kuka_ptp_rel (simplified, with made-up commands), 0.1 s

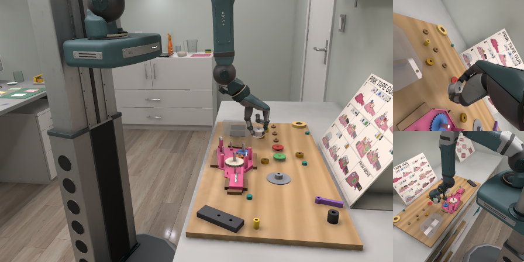R joints -22 62 117 -37 -15, 501 189 85, 9 -13 -99, 83 56 1, 11, tips 15 29 124, 16 65 125, 7 45 63. Torso joints 836. Base. Camera 771 -843 493, -41 84 -36, 90 43 -3

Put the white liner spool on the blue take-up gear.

PTP_REL {A1 1.63, A2 -0.51, A3 2.53, A4 -1.95, A5 0.16}
GRIP(0.0)
